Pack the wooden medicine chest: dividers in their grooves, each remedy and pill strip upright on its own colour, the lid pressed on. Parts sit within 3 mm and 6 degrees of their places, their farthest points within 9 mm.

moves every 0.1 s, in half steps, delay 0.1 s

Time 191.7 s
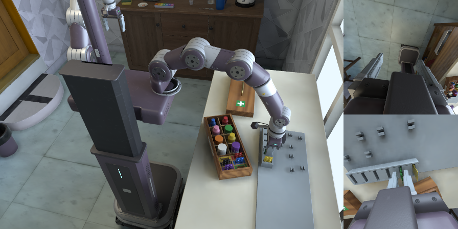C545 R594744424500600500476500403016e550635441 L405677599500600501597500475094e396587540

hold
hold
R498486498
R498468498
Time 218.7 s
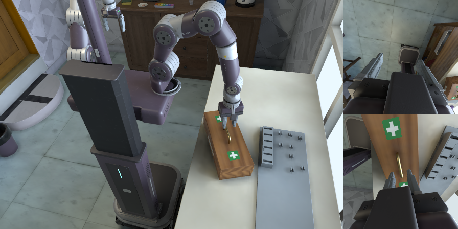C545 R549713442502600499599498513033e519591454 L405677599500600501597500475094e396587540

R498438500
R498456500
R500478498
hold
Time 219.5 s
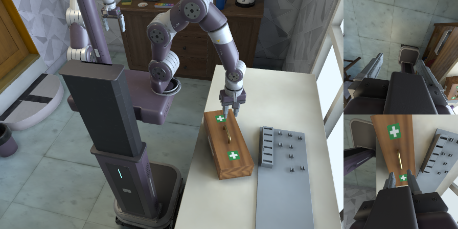C545 R549701442501600500599499513033e513586456 L404677599500600501597500475094e396587540

hold
hold
hold
hold
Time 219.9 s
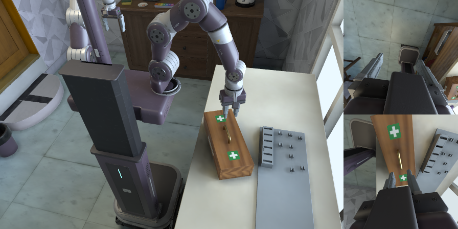C545 R549701442501600499599499513033e513586456 L404677599500600501597500475094e396587540

hold
hold
hold
hold
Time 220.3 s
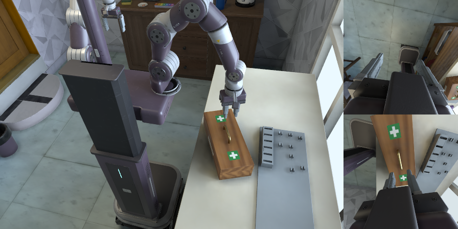C545 R549701442501600499599499513033e513586456 L404677599500600501597500475094e396587540

done
